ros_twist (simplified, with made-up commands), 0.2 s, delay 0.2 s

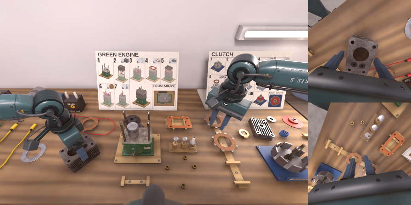R 432 -222 144, 0 0 -100, 68 74 1, 26. L 386 274 66, 0 0 -100, 68 74 0, 90. Base. Head 0 40. Camera 114 0 506, 77 0 -64, 0 -100 0

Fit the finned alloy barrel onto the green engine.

right_twist: {linear: {x: 0.000, y: 0.000, z: 0.000}, angular: {x: 0.00, y: 0.00, z: 0.00}}
right_gripper: {position: 0.026}
left_twist: {linear: {x: -0.001, y: 0.001, z: -0.023}, angular: {x: 0.00, y: 0.00, z: 0.00}}
left_gripper: {position: 0.090}
cmd_vel: {linear: {x: 0.000, y: 0.000}, angular: {z: 0.00}}
head: {pan: 0.00, tilt: 0.00}
